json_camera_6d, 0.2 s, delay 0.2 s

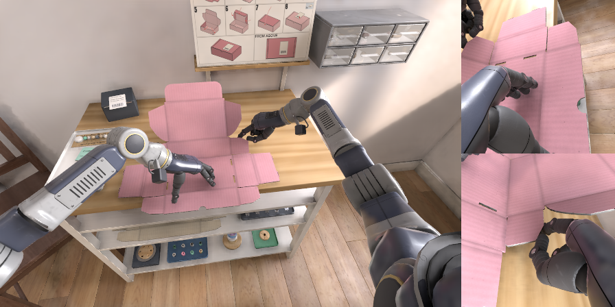R 89 -40 788, -22 65 73, -96 -29 -2, 0, tips 33 78 94, 29 110 121, 5 40 64, -10 38 58, -22 37 54. L -106 106 641, 6 79 61, -85 36 -39, 96, tips 15 12 123, 21 -106 124, 4 -106 125, -13 -107 122, -28 -104 102. Base. Head -14 46. Camera 1336, 0 -69 -72
{"right": {"position": [0.089, -0.040, 0.788], "rotation": [-0.201, 0.704, -0.681, -0.956, -0.294, -0.021], "gripper": 0.000, "thumb": [0.033, 0.078, 0.094], "index": [0.029, 0.110, 0.121], "middle": [0.005, 0.040, 0.064], "ring": [-0.010, 0.038, 0.058], "little": [-0.022, 0.037, 0.054]}, "left": {"position": [-0.106, 0.106, 0.641], "rotation": [0.529, 0.492, -0.691, -0.846, 0.362, -0.391], "gripper": 0.096, "thumb": [0.015, 0.012, 0.123], "index": [0.021, -0.106, 0.124], "middle": [0.004, -0.106, 0.125], "ring": [-0.013, -0.107, 0.122], "little": [-0.028, -0.104, 0.102]}, "base": [0.000, 0.000, 0.000], "head": [-0.244, 0.803]}

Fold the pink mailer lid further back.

{"right": {"position": [0.107, -0.024, 0.758], "rotation": [-0.388, 0.662, -0.641, -0.915, -0.361, 0.180], "gripper": 0.000, "thumb": [0.033, 0.078, 0.094], "index": [0.029, 0.109, 0.122], "middle": [0.005, 0.040, 0.063], "ring": [-0.010, 0.038, 0.058], "little": [-0.022, 0.037, 0.054]}, "left": {"position": [-0.106, 0.114, 0.648], "rotation": [0.534, 0.482, -0.695, -0.845, 0.328, -0.422], "gripper": 0.096, "thumb": [0.016, 0.012, 0.124], "index": [0.021, -0.106, 0.124], "middle": [0.002, -0.109, 0.127], "ring": [-0.013, -0.107, 0.122], "little": [-0.028, -0.104, 0.102]}, "base": [0.000, 0.000, 0.000], "head": [-0.244, 0.803]}
